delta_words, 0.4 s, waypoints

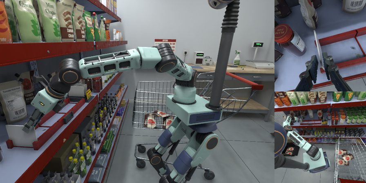R -399 315 512, -65 76 5, 7 -1 100, 16. Base. Camera 1317, 1 32 95, 100 -2 0

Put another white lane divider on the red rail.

R right 3 up 46 away 54 tipnear 1 ccw 1 tipright 2
